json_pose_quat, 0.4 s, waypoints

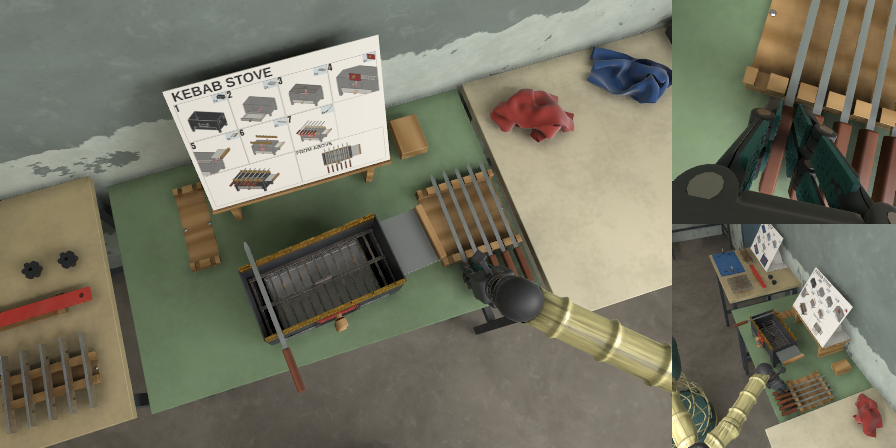R 619 -499 41, 43 -6 -90, -14 -99 1, 15. Base. Camera 540 -104 1221, 26 -13 -96, -43 -90 0
{"arm": {"position": [0.619, -0.499, 0.041], "rotation": [0.018, 0.973, -0.066, 0.221], "gripper": 0.015}, "base": [0.000, 0.000, 0.000]}

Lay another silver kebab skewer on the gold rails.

{"arm": {"position": [0.618, -0.498, 0.066], "gripper": 0.000}}
